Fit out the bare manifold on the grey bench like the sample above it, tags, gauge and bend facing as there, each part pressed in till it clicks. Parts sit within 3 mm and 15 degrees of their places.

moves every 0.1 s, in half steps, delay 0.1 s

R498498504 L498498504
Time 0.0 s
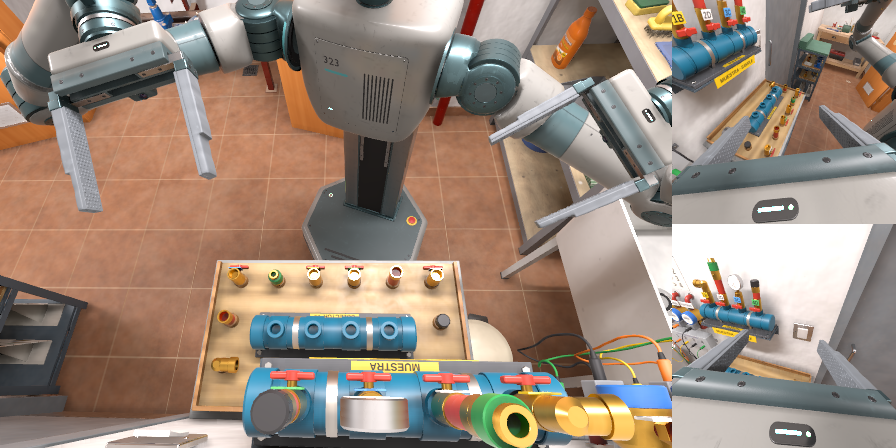C565 R444579297525535410403512478128e362609371 L560609316416548476460475588128e657651332

B497497505
B488490516
B476481532
L499494514 B466472545
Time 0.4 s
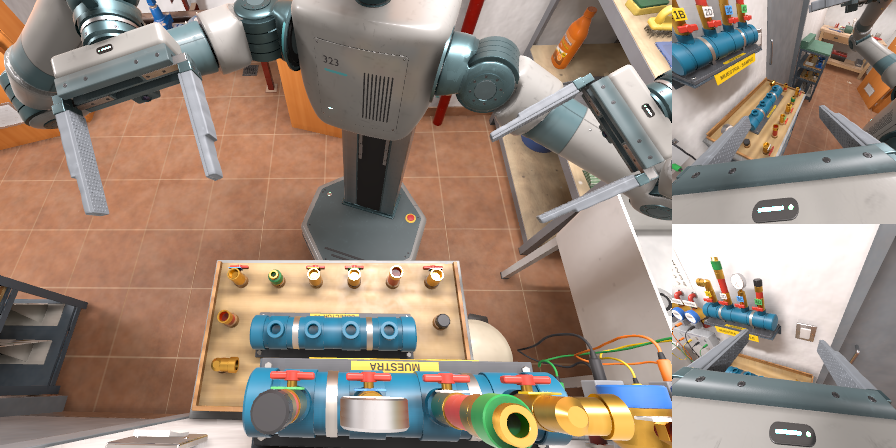C565 R447580297528536411404512475128e362608371 L562609320416548474458474587128e658650337

B460465555
B456461560
B457462560
B461466554
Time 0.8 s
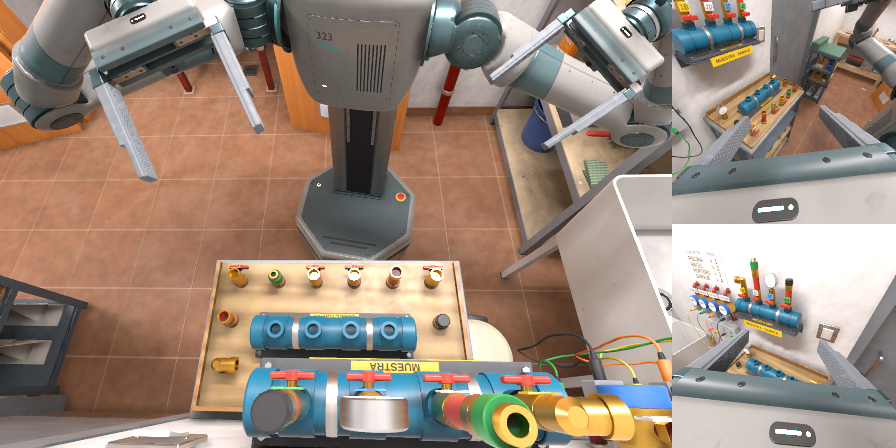C565 R459579312543535417410512459128e364608368 L569608353422548460444475579128e661650380

R502502494 B468472545
B478481532
B489491516
hold
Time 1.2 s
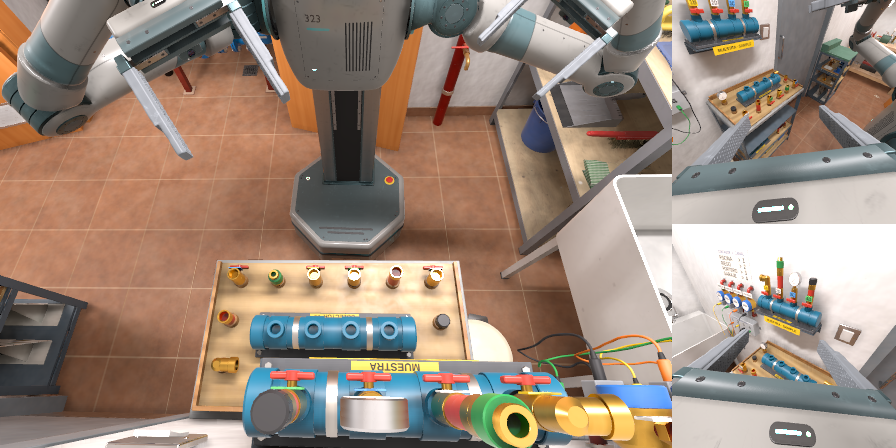C565 R466579321552535422415512448128e366609364 L570608375428548450435475571128e658651418

hold
hold
hold
hold
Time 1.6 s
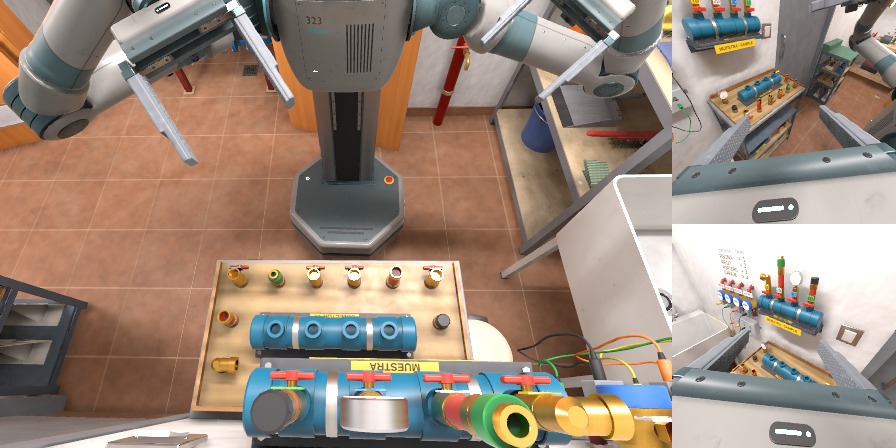C565 R468580319552536423415512448128e366609364 L571609373427548451435474571128e658651419

hold
hold
hold
hold
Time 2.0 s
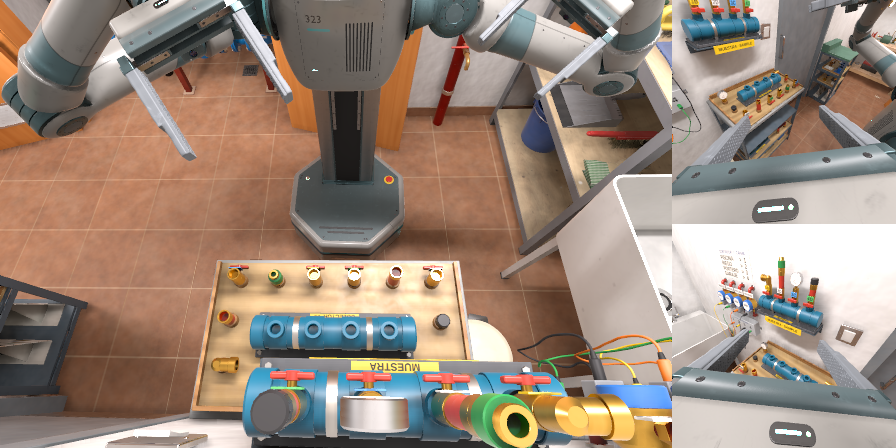C565 R467579320552535422415512448128e366608364 L571609374427548451435475571128e658651420

hold
hold
hold
L498498500
L498500498
